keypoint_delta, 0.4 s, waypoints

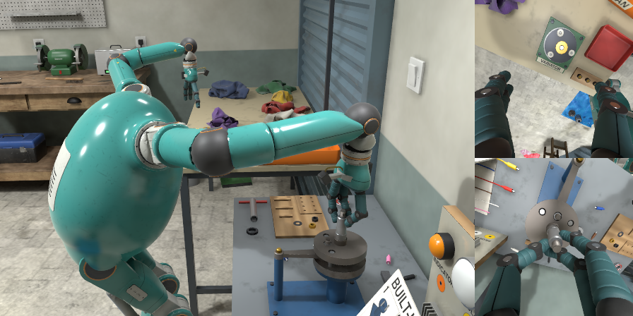R 229 493 820, -6 100 6, -42 -8 90, 0, tips 0 -14 143, 12 16 150, -12 -9 140. L -208 474 1810, 1 100 0, 39 0 -92, 126, tips 0 75 145, 12 -74 147, -12 -74 147. Base. Camera 726, -1 38 92, 100 2 0

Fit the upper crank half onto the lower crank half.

R498494500498499504502500496t500525486i500468484m500494496 L501500500497500500497499500 B500500500
